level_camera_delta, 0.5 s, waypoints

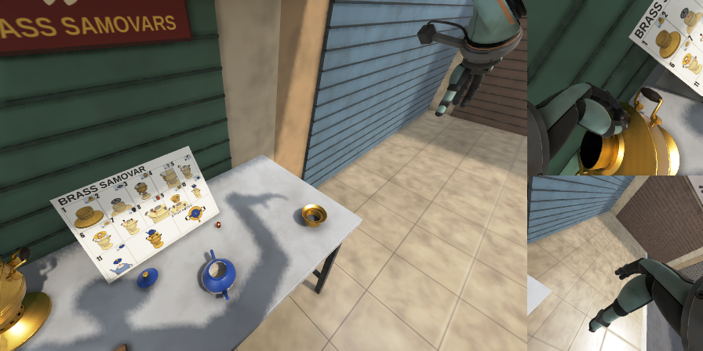R 389 159 430, 0 100 1, 81 -1 59, 81, tips 13 -10 103, 18 89 104, 3 90 105. L -625 445 239, 1 100 -1, 52 -1 -86, 18, tips 13 -25 104, 20 -56 105, 5 -55 105. Base. Camera 689, 1 63 78, 100 -1 0

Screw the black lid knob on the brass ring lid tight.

R500500501500500500500t500500500 L497500501501612500485t501485495i499505499m500508497 B500500500
